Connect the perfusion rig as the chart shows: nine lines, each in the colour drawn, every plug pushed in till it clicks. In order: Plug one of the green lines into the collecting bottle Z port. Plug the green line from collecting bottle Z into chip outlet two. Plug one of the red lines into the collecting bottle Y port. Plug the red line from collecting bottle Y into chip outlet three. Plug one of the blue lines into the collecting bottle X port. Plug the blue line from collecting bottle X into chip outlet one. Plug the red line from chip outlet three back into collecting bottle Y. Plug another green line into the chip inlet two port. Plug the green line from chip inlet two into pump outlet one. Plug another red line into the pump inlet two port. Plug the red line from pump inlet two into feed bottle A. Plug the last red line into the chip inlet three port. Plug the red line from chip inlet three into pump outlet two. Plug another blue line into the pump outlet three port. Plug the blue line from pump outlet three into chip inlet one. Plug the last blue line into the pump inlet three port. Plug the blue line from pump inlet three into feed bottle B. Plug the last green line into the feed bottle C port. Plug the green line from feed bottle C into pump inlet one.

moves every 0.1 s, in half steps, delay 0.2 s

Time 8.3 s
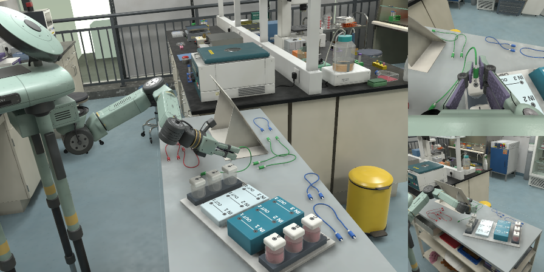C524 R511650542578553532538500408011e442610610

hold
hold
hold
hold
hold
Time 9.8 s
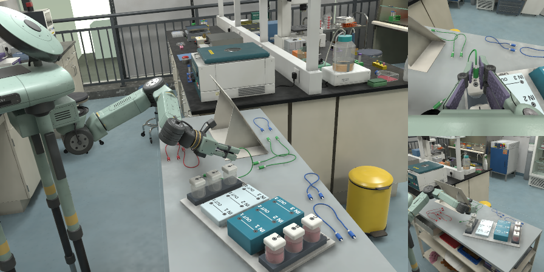C524 R511651542578553532538500408011e442610610

hold
hold
R496512498
R493522495
R495522497
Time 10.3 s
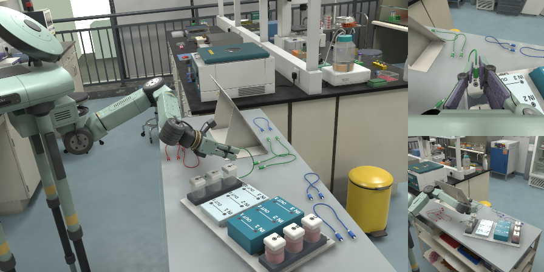C524 R510651542578553532538500408011e443611610

R497514497
R497510500
R496510498
R492506497501500502500
R488504495
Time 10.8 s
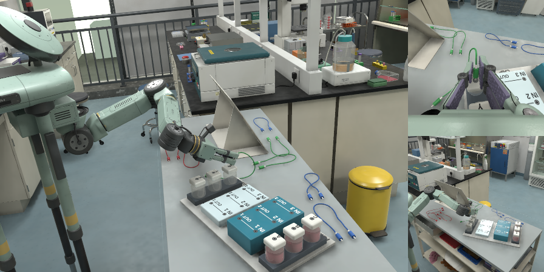C524 R510655542579553532538500408011e443612610

R486502493498502510500
R486502493493502516500
R489504496489500528500
R493504498486500536500
R497504500484500540500
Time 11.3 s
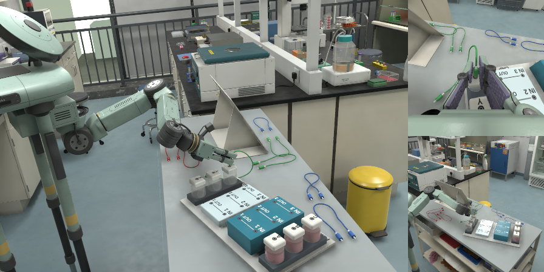C524 R507654541571564529538500407012e443612610

R501504502486500536500
R501504502491500523500
R500504500
hold
hold
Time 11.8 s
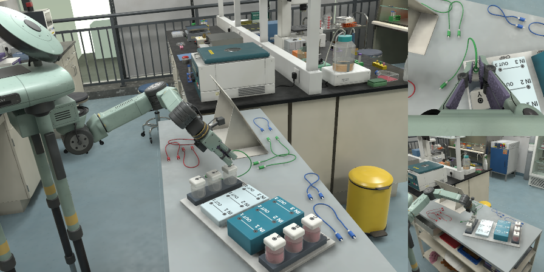C524 R507654541556579523538500408011e443615611

hold
hold
hold
R499504498498500501494
R499504498498500501494
R499504498500502503494
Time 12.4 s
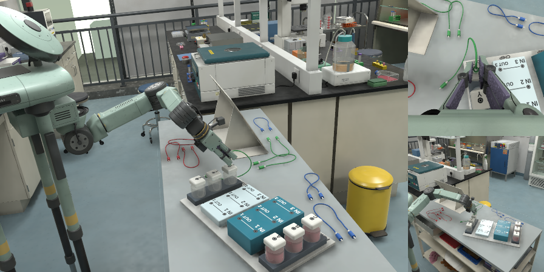C524 R507654541557579523538500408011e443615612

hold
R500506500
R500514500
R498522501
R500528500
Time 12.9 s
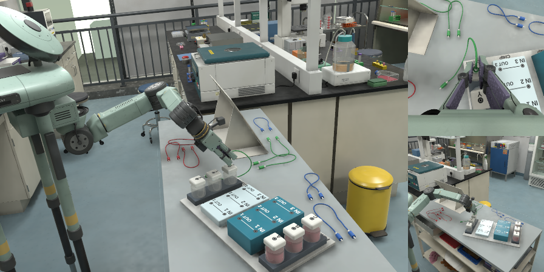C524 R507654541557579523537500407011e443615612

R500530500500500503500
R500522500
hold
hold
hold
